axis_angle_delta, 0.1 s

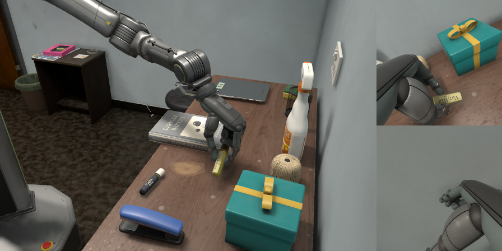R 703 -277 309, 88 45 -14, 46 -89 3, 114, tips 18 -13 147, 25 124 148, 5 125 149, -15 125 145, -33 123 122. L 647 688 69, 15 -17 -97, -74 -67 0, 8, tips 18 -36 148, 19 -71 149, 8 -54 75, -12 -51 67, -26 -50 61. Camera 1205 331 574, -77 36 -53, 43 90 0

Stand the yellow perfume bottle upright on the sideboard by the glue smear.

right position: 0.0 0.0 0.0; rotation: 0.76 -0.48 0.43 0.1
left position: -1.4 0.0 0.4; rotation: 0.76 0.65 -0.04 12.2; gripper: 0.0; thumb: 0.2 -1.6 -0.4; index: 0.3 1.5 -0.6; middle: 0.0 0.1 0.1; ring: 0.0 0.0 0.0; little: 0.0 0.0 0.0
